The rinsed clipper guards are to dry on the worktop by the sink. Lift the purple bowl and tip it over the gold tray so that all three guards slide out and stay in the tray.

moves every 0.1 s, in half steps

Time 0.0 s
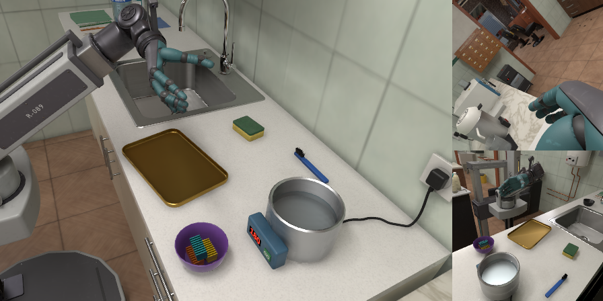C538 R487582407592517465462526411093t515490622i521603619m504605623r487605619l472601598e432584444

R502500501
R503506497499498504500t500504500i500497501m500496500r500496500l500498501
R506516494497498510500t500507500i500494502m500493500r500493500l500495503
R507528490495496517500t500510500i500491503m500490500r500490500l500493504
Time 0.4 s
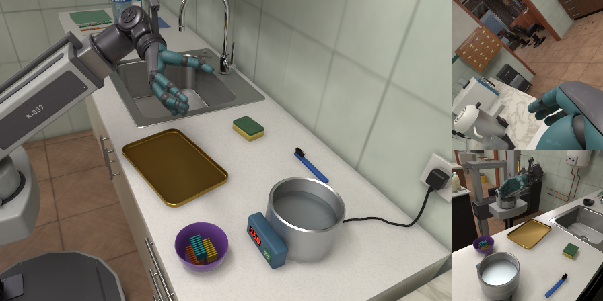C538 R488584406592521466462522410090t515495622i521599620m504600623r488600620l472598600e432585443

R509542484494492525500t500511500i500490503m500489500r500490500l500494503
R513550479492490531500t500511500i500489502m500489500r500489500l501493503
R513554479491490535500t500511500i500489501m500489500r500489500l501492503
R513556479491490535500t500510500i500489501m500489500r500489500l501491503
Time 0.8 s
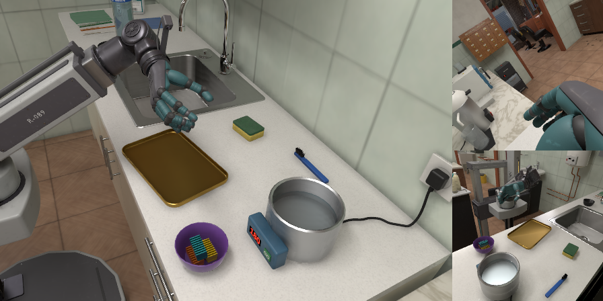C538 R490596402587540471465508407063t515508622i521586623m504587623r488587620l472589604e434589438

R513556479491490535500t500507500i500490500m500489500r500489500l500490503
R513556479491490535500t500506500i500489500m500488500r500489500l500491502
R513556479491490535500t500505500i500490500m500493500r500490500l500491502
R513556479491490535500t500506500i500496500m500495500r500495500l500492501
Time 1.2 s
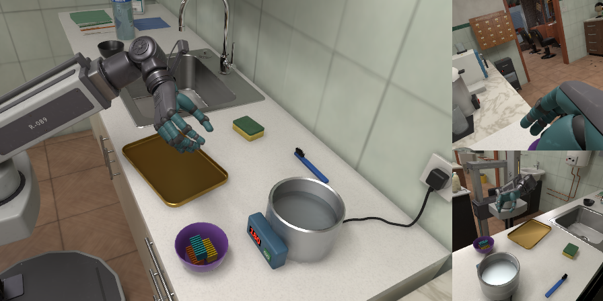C538 R492609397576560474472493404043t515516622i521573623m504574623r488574620l472578607e437595434

R513556479491490535500t500507500i500497500m500496500r500497500
R515556479491490535500t500497500i500498500m500499500
R515556479491490535500t501507498i500492499m500496499
R515556479491490535500t500501500i500499500m500499500
